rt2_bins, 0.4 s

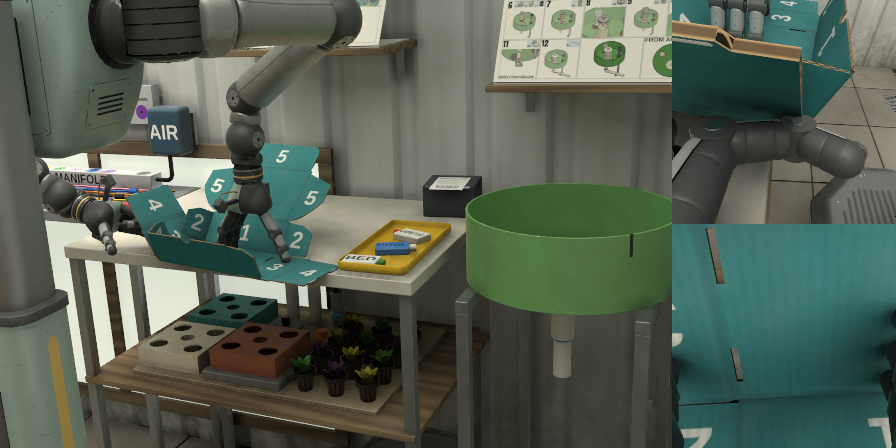R 456 -105 837, 0 1 -100, 12 99 1, 126, tips 0 -78 144, 23 74 147, 0 73 147, -23 73 147. L 402 127 862, 2 -95 -32, -100 -1 -1, 126, tips 0 98 131, 23 22 99, 0 -76 146, -23 -75 147. Base. Camera -975 -1035 1371, 85 44 -28, 44 -89 -6

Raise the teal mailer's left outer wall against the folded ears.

0 134 147 128 129 128 156 14 128 129 128 128 128 127 128 128 128 128 128 127 128 128 128 128 128 128 0 128 128 128 128 128 129 128 128 128 128 128 128 128 128 128
